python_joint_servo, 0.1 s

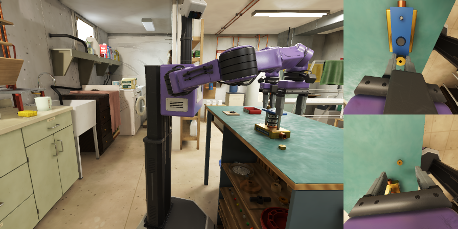R joints 105 45 87 99 -39 -118 -20, 508 -177 166, 0 0 -100, -92 -40 0, 76. L joints 124 28 63 98 91 92 137, 489 86 146, 0 0 -100, -97 -25 0, 25. Torso joints 743. Base. Camera 260 -957 307, -28 93 -22, 96 29 0
right.servo_j([1.830, 0.780, 1.519, 1.720, -0.678, -2.058, -0.345])
right.gripper.move(0.076)
left.servo_j([2.156, 0.484, 1.092, 1.711, 1.587, 1.606, 2.391])
left.gripper.move(0.025)
torso.move(0.743)
base.move(0.000, 0.000, 0.000)

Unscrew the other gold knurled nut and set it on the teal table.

right.servo_j([1.830, 0.779, 1.519, 1.719, -0.678, -2.058, -0.345])
left.servo_j([2.156, 0.486, 1.091, 1.711, 1.586, 1.607, 2.721])
left.gripper.move(0.000)
